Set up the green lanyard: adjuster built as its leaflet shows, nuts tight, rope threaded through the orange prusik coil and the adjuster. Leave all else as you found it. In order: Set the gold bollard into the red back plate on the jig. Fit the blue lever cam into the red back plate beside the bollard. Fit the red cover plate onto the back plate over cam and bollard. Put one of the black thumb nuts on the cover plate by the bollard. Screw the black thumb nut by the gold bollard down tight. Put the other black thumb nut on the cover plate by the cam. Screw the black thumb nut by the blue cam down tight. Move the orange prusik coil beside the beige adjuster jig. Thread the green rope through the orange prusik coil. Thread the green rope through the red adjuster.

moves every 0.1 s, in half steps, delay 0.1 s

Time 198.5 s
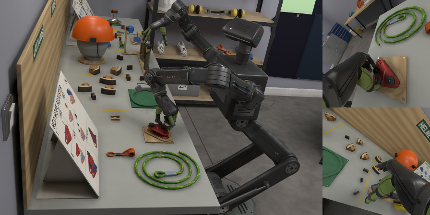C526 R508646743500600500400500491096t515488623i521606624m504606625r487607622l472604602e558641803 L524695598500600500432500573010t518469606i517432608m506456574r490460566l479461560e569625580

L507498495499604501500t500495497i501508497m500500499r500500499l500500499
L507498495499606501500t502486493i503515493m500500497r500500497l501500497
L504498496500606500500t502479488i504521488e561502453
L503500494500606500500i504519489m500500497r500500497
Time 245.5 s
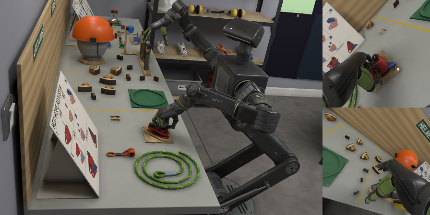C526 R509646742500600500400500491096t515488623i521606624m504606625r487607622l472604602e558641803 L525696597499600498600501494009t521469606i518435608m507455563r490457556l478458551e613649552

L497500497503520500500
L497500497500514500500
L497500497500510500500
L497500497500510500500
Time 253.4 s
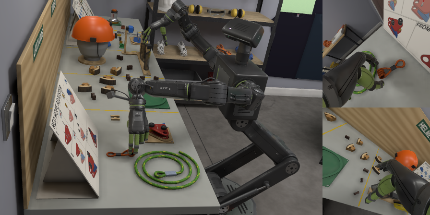C526 R508646742500600500400500491096t515488623i521606624m504606625r487607622l472604602e558641803 L493695552500600499484501599055t515488625i524418625m506418625r490460566l479461560e567639574

L501526501
L503512500
hold
hold
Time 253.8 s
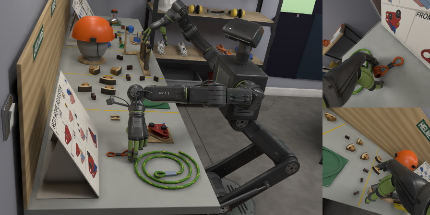C526 R508646742500600500400500491096t515488623i521606624m504606625r487607622l472604602e558641803 L494700552500600500484500599055t515488625i524418625m506418625r490460566l479461560e566640574

Lt500495500i500505500m500505500
hold
Lt500495500i500505500m500505500
Lt500496500i500505500m500505500
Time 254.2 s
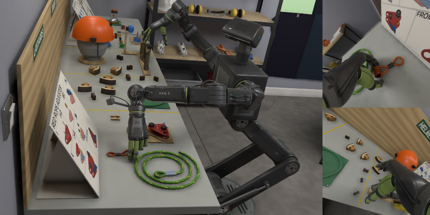C526 R508646742500600500400500491096t515488623i521606624m504606625r487607622l472604602e558641803 L494700552500600500485500599047t515485625i524422626m506422625r490460566l479461560e567640574

Lt500496500i500505500m500505500
Lt500496500i500505500m500505500
Lt500496500i500505500m500505500
Lt500496500i500505500m500505500
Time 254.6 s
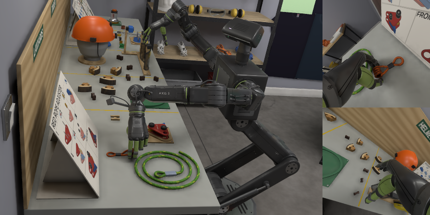C526 R508646742500600500400500491096t515488623i521606624m504606625r487607622l472604602e558641803 L494700552500600500484500599036t515480625i524429626m506429625r490460566l479461560e567640574

Lt500495500i500505500m500505500
Lt499495500i500506500m500505500
Lt499500500i500506500m500505500
Lt500496499i500502499m500501499r500500499l500500499
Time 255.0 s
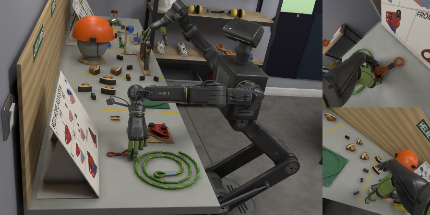C526 R508646742500600500400500491096t515488623i521606624m504606625r487607622l472604602e558641803 L494699552500600500484500599029t515477625i524434626m506433626r490460566l479461560e567640574

Lt501491498i499502499m500502499r500500498l500500498
Lt502485497i499503499m500503498r500500497l500500497
Li499505499m500505498r500500497l501500497
Li499507498m500506498r500500497
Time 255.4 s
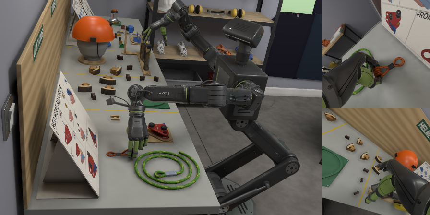C526 R508646742500600500400500491096t515488623i521606624m504606625r487607622l472604602e558641803 L494699552500600500485500599026t515474624i524433626m506433625r490460564l479461557e567640574

Li499508498m500507498r500500497l501499498
Lr500500497l500500498
Lr500500497l500500498
Lr500500497l500500498
hold
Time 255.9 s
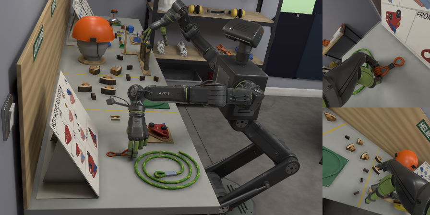C526 R508646742500600500400500491096t515488623i521606624m504606625r487607622l472604602e558641803 L494699552500600500485500599026t516475624i524434626m507434625r490460560l479460554e567640574

L501492501r500499498l500499498
L501482501
L501462499
L503438500r499499499l500499499
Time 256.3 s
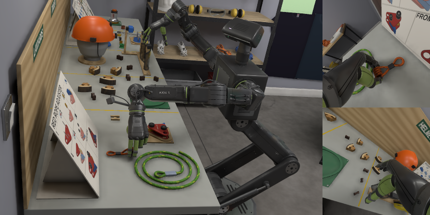C526 R508646742500600500400500491096t515488623i521606624m504606625r487607622l472604602e558641803 L494697552500600500485501599026t516475624i524434626m507434625r491459558l479459552e567639574

L510428504500508500500
L523436507500522500500
L537454509500542500500r500499499e566472460
L547474513501560501500e588484444
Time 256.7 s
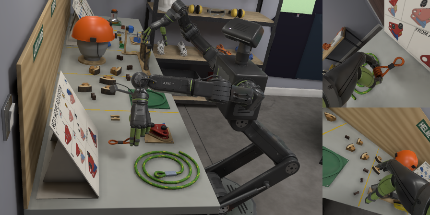C526 R508646742500600500400500491096t515488623i521606624m504606625r487607622l472604602e558641803 L495685553500600499492501600026t516475624i524434626m507434625r490458557l478458551e571634573

L552490517501570501500e600502439
L556498518501572501500e602520441
L556500518501574501500e601532448
L558502519500574503500e600544455
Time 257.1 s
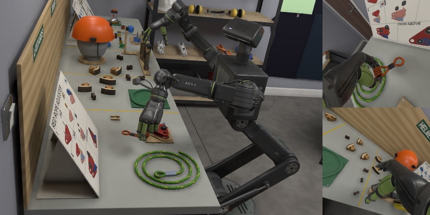C526 R508646742500600500400500491096t515488623i521606624m504606625r487607622l472604602e558641803 L507682557500600500545500589026t516475624i524434626m507434625r490458556l478458551e597636558

L558504519499574501500e596554462
L556504521500572500500e588558471
L556508521501572501500e582562480
L556512521501574501500
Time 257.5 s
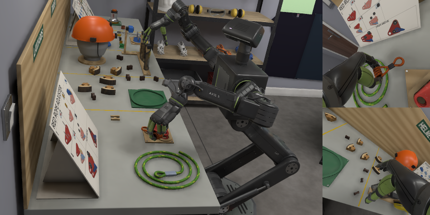C526 R508646742500600500400500491096t515488623i521606624m504606625r487607622l472604602e558641803 L519683561500600499585501553026t516475624i524434626m507434625r490458556l478458551e616648552

L558514519501574501500
L556514518500574500500
L555516520500574500500
L555520520501576501500
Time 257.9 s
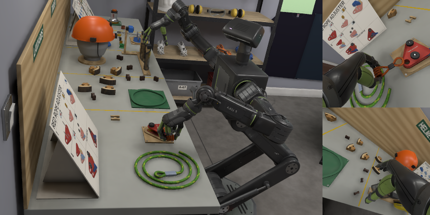C526 R509646742500600500400500491096t515488623i521606624m504606625r487607622l472604602e558641803 L532687566499600499600501501026t516475624i524434626m507434625r490458556l478458551e629661551

L555520520501576501500
L555520520500574500500
L543514515500558500500
L522506509501528499500
